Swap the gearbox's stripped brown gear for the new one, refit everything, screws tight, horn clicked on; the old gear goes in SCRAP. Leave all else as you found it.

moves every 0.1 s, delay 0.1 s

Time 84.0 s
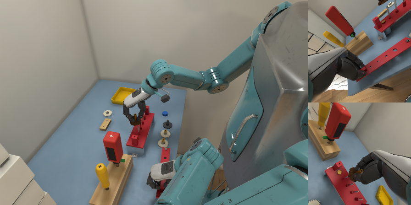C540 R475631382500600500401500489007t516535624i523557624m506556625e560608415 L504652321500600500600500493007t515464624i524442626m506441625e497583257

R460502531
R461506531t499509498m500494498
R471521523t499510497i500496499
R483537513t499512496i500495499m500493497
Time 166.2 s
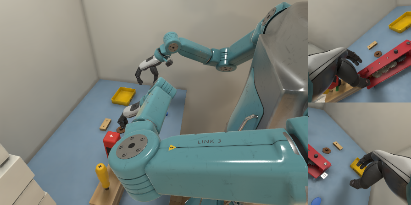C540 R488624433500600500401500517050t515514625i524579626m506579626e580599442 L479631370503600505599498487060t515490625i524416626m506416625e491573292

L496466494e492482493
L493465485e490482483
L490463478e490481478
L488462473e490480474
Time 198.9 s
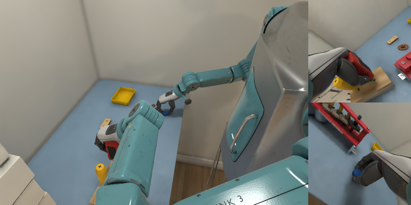C540 R511663422500600500402500520020t515528624i524563625m506564625e605607433 L465628337495600507598506480036t516483624i524432625m507432625e491569255

R500476500
R500463500
R499454500
R499450500
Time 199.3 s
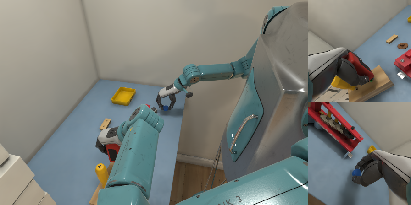C540 R511649422500600500402500520021t515528624i524563626m506564625e605604437 L465628337495600508598506480036t516483624i524432625m507432625e491569255

R497450498t500511497m500495498
R489456490t500512497i499494498m500494498
R479465481
R470480473t501510497
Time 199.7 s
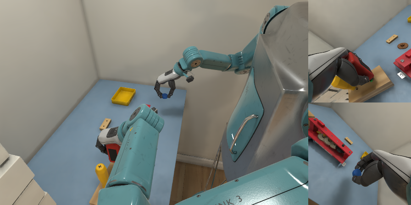C540 R506630418500600500402500520020t515528624i524562625m506563625e595603439 L465628337495600508598506480036t516483624i524432625m507432625e491569255

R464493468t501508498i500496499m500496499
R463499466
R465500468
R472502475t501510498m500495498
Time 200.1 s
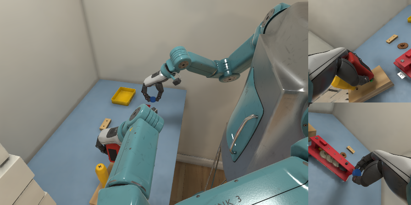C540 R491629404501600500402501520021t515528624i524562625m506564625e576608429 L465628337495600508598506480036t516483624i524432625m507432625e491569255

R481505482t501509498
R490511490t502511498i499495499m500494498
R495515496t501509498i499496499m500495498
R499511499
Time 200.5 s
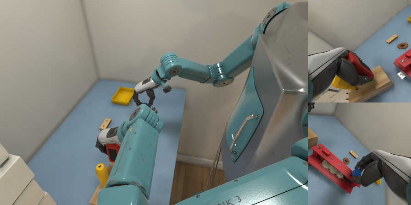C540 R486633399501600500402501520020t515528624i524562626m507563625e571609424 L465628337495600508598506480036t516483624i524432625m507432625e491569255

hold
hold
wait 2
R500501500
R499503500
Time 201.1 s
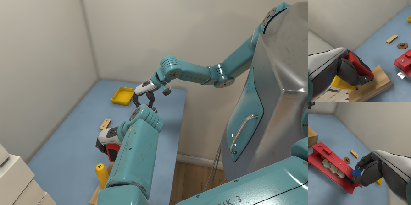C540 R486634399500600500402500520020t515528624i524562626m507563625e572609424 L465628337495600508598506480036t516483624i524432625m507432625e491569255

R499505500
R500506500
R500506500
R500506500
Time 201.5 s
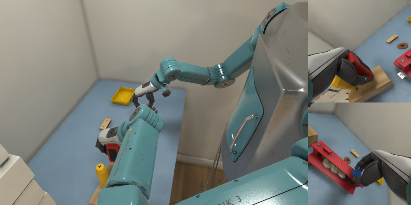C540 R485636399500600500402500520020t515528624i524562626m507563625e572610424 L465628337495600508598506480036t516483624i524432625m507432625e491569255

R500506500
hold
R501503500t501510498
Rt502511497i499495498m499495498
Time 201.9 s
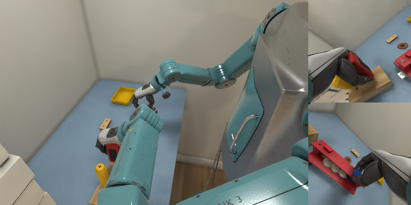C540 R485637399500600500402500520020t515528624i524562625m507563625e573610424 L465628337495600508598506480036t516483624i524432625m507432625e491569255

Rt502513497i499494498m499494498
Rt501512497i499495498m499495498 L500501500t503470493i498517494m498517492
Rt500505499i500498499m500498499 Lt501486498i499508498m499508497
Rt500499500i500501500m501500500 Lt500501500i500499500m501500500
Rt500498500m501501500 Lm501499500
Rt500498500i500502500m500502500 Lt500501500i500499500m500499500
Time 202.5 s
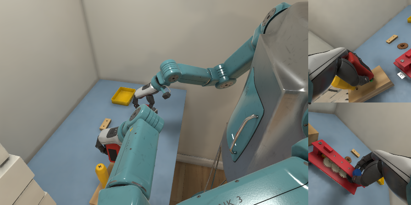C540 R485638399500600500402500520022t515526624i524563625m507564625e573610424 L465628337495600508598506480039t516484624i524430626m507431626e491569255

Rt500498500i500503500m500503500 Lt500502500i500499500m500499500
Rt500496500i500505500m500505500 Lt500504500i500497500m500497500
Rt500491500i500513500m500512500 Lt500508499i499488499m500488499
Rt500487500i500516500m500519500 Lt500510499i499485499m499485499
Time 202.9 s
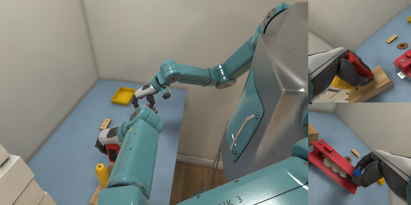C540 R485638399500600500402500520030t515523624i524567625m507568625e573610424 L465629337495600508598506480045t515488624i524427626m507428626e491569255

Rt500490500m500513500 Lt500507500i500490500m499490500
Rt500495500m500505500 Lt500501500i500497500
Lt500496500
Lt500496500
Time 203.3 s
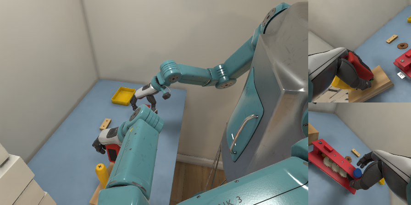C540 R485638399500600500402500520055t515512624i524581625m507582625e573610424 L465629337495600508598506480065t515494624i524415625m506415625e491569255

hold
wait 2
R500499500 L500499500
R500492500 L500491500
R499482500 L501478499
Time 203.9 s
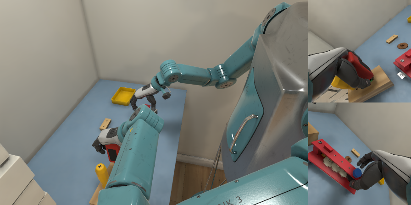C540 R485638399500600500402500520055t515512624i524581625m507582625e573610424 L465628337495600508598506480061t515491624i524415625m506415625e491569255

R495474499 L501463497
R490472498 L502453496e495475495
R478481497500496499500 L499449496498500499500e494471497
R464495495500492500500 L494451496497500498500e494471500
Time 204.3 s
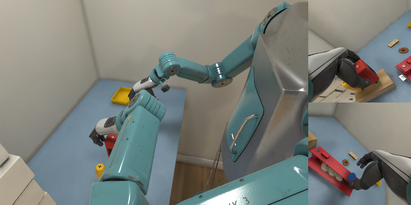C540 R482627398500600500402500519055t515512624i524581625m507582625e565607423 L465612335495600508598506480061t515491624i524415625m506415625e489559253

R456506494500489500500 L486464497495500497500
R454513493500488500500 L479479497494500496500
R461520494500491501500 L483491499496500497500
R471529496500495501500 L492497500
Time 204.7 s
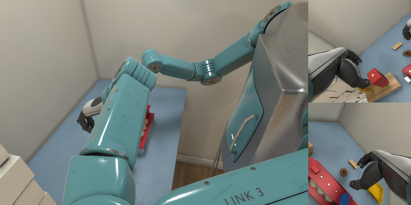C540 R464630396501600500400501504055t515512624i524581625m507582625e552602419 L459598334500600501598500480061t515491624i524415625m506415625e487552255

R483535498
R492539499
R497536500
R500529499
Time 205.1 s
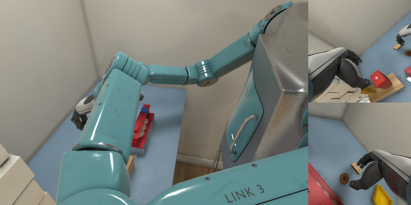C540 R458645395501600500400501501055t515512624i524581625m507582625e551603415 L458598334500600501598500480061t515491624i524415625m506415625e487552255

R501518500500500501500
hold
hold
R500500500
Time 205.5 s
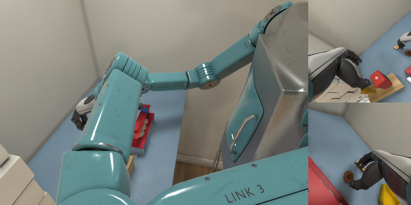C540 R458651395500600500400500501055t515512624i524581625m507582625e552604414 L458598334500600501598500480061t515491624i524415625m506415625e487552255

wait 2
R500511500t500506500i500496500m500497500
R500522500t500507500i500495500m500496500
R500526500i500495500m500496500
R500523500t500504500i500495500m500496500
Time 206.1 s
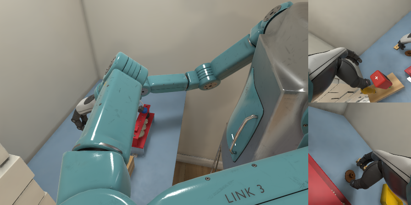C540 R458657395500600500400500501046t515517624i524577625m507579625e552605412 L458598334500600501598500480061t515491624i524415625m506415625e487552255

R500514500m500496500
Rt500499500i500501500m500500501
R500500500t500504499i499499500m500499500
Rt500501500i500499500m500498500
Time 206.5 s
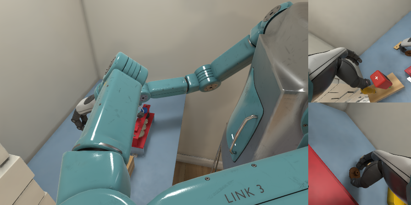C540 R458662395500600500400500501039t515521624i524574625m507576625e552605411 L458598334500600501598500480061t515491624i524415625m506415625e487552255

Rt500502500i500499500m500498500
Ri500499500
Rt500503500i500496500m500495500
Rt500503500
Rt500503500i500497500m500495500
Rt500503500i500497500m500495500
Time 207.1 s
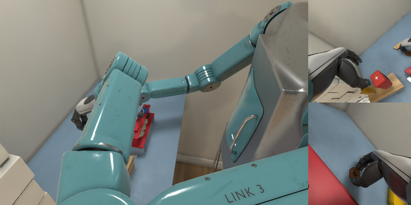C540 R458662395500600500400500501032t515523624i524570625m507570625e552605411 L458598334500600501598500480061t515491624i524415625m506415625e487552255

Rt500503500i500497500m500495500
Rt500503500i500497500m500495500
Rt500503500i500497500m500495500
Rt500504500i500497500m500495500
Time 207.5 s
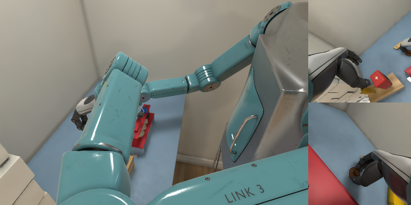C540 R458662395500600500400500501024t516527624i524566625m507564625e552605411 L458598334500600501598500480061t515491624i524415625m506415625e487552255

Ri500497500m500495500
Rt500504500i500497500m500495500
Rt499504500i500497500m500496500
Rt499504500i500496500
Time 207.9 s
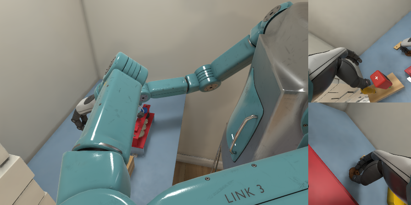C540 R458662395500600500400500501014t516531624i524563625m507557625e552605411 L458598334500600501598500480061t515491624i524415625m506415625e487552255

Rt500504500
Rt500499500i500496500
Ri500496501
Rt500503499i500501500m500498499
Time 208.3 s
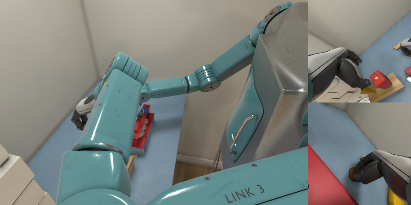C540 R458662395500600500400500501010t515532624i524558625m507557626e552605411 L458598334500600501598500480061t515491624i524415625m506415625e487552255

Rt501508498i499500499m500496498
hold
Rt500506499
Ri500498499
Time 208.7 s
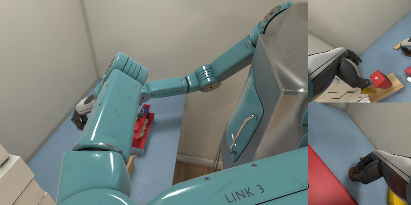C540 R458662395500600500400500501008t516535624i523559625m507556625e552605411 L458598334500600501598500480061t515491624i524415625m506415625e487552255

Rt500507498i500497499m499495498
Rt500508498
Ri499497499
Rt500508498i499496499
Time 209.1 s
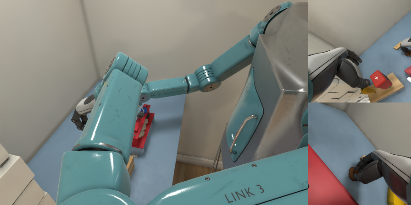C540 R458662395500600500400500501006t516536624i524559625m506555625e552605411 L458598334500600501598500480061t515491624i524415625m506415625e487552255

hold
hold
hold
hold
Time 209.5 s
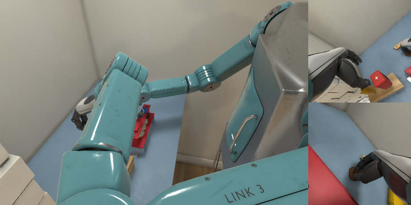C540 R458662395500600500400500501006t516536624i524559625m506555625e552605411 L458598334500600501598500480061t515491624i524415625m506415625e487552255

R500498500
R500488500
R500475500e500495509
R500461500
R500452500
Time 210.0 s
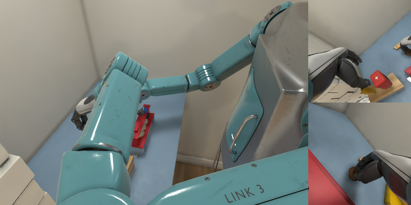C540 R458655395500600500400500501006t516536624i524559625m506555625e552604414 L458598334500600501598500480061t515491624i524415625m506415625e487552255

R500448500t499508498
R499450503500501500500t499509497i499495498m500496498
R498470518500504500500t499511496i499494498m500495498
R497492535500507500500t500511496
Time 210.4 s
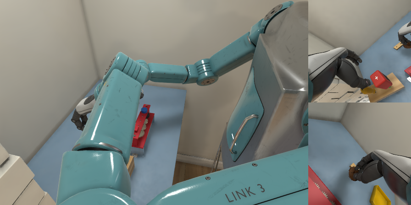C540 R457634396499600500400499503006t515536624i523558625m506555625e550600418 L458598334500600501598500480061t515491624i524415625m506415625e487552255

R496508546500511500500
R495513550500513501500
R496515551501514502500m499494497
R496515551501514502500
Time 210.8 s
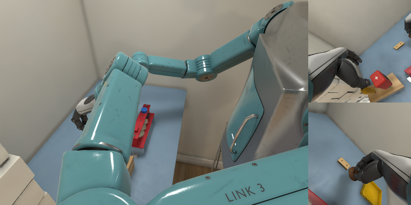C540 R455637415499600500402499519005t514537624i524558625m506555625e551599423 L458598334500600501598500480061t515491624i524415625m506415625e487552255

R496515551501514501500
R495515550501514501500
R495515550501513502500
R496514548501513502500
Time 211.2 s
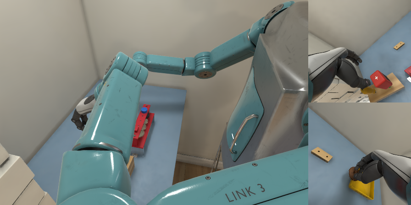C540 R453644437497600501408497539005t514537624i524558625m506554625e550596425 L458598334500600501598500480061t515491624i524415625m506415625e487552255

R497511539501511501500
R497508527500508501500
R498504514
Rt501508497m500496498
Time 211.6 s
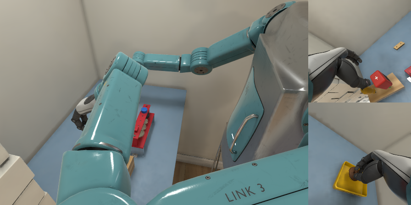C540 R452648452496600502414496551005t514537624i524558625m506554625e546592426 L458598334500600501598500480061t515491624i524415625m506415625e487552255

Rt501506498i499496499m500497499
hold
hold
R499509498
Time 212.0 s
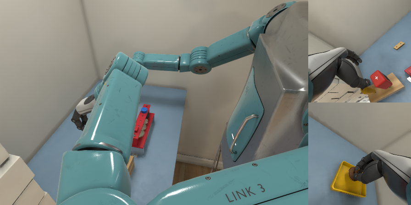C540 R452648452496600502414495551006t515536624i524559625m506555625e546592426 L458598334500600501598500480061t515491624i524415625m506415625e487552255

R499517497
R499521497
R499520499
R499519499
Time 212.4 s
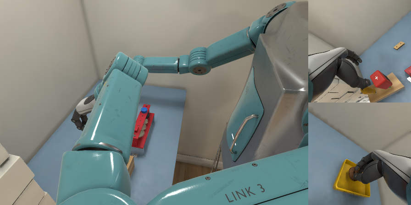C540 R452655452496600502414496551006t515536624i524559625m506555625e543592423 L458598334500600501598500480061t515491624i524415625m506415625e487552255

R500516500
R501510500
hold
R500500500
